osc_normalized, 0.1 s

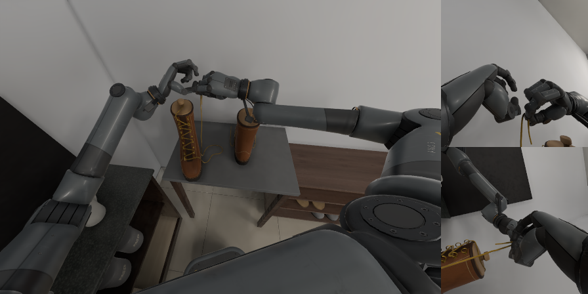R 607 -83 360, 69 58 -43, -18 72 67, 0, tips 18 38 108, 24 52 110, 6 45 65, -13 42 58. L 631 -82 396, -4 -98 -21, -52 20 -83, 4, tips 17 -32 108, 25 -60 109, 6 -44 75, -13 -40 67. Base. Camera 125 -21 629, 62 -17 -76, -27 -96 0

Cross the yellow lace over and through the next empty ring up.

[-0.002, 0.001, -0.001, 0.000, 0.000, 0.000, 1.00, 0.000, 0.000, 0.000, 0.000, 0.000, 0.000, 0.000, 0.000, 0.000, 0.000, 0.000, 0.000, 0.001, 0.016, -0.002, 0.027, -0.007, 0.000, 0.92, 0.000, 0.000, 0.000, 0.000, 0.000, 0.000, 0.000, 0.000, 0.000, 0.000, 0.000, 0.000, 0.000, 0.000, 0.000]
